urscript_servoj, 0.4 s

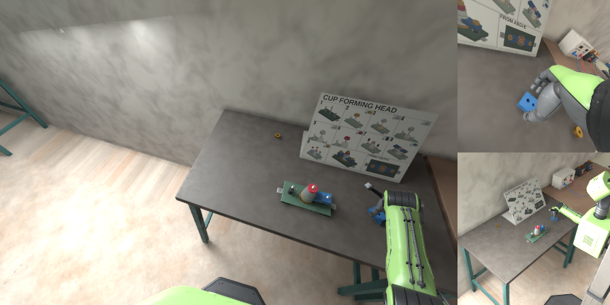R joints 19 27 65 -59 45, 550 -460 33, -1 -1 -100, 67 -74 0, 55, tips 15 12 124, 24 81 125, 7 81 125, -10 40 66. Torso joints 803. Base. Camera 123 19 752, 60 15 -78, 25 -97 0
servoj([0.3338, 0.4741, 1.1407, -1.0304, 0.7775])
rq_move(110)
set_thumb([0.015, 0.012, 0.124])
set_index([0.024, 0.081, 0.125])
set_middle([0.007, 0.081, 0.125])
set_ring([-0.010, 0.040, 0.066])
set_torso([0.803])
set_base([0.000, 0.000, 0.0000])

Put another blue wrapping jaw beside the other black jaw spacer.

servoj([0.3427, 0.4604, 1.0662, -0.9486, 0.7694])
rq_move(112)
set_thumb([0.015, 0.013, 0.124])
set_ring([-0.010, 0.041, 0.065])
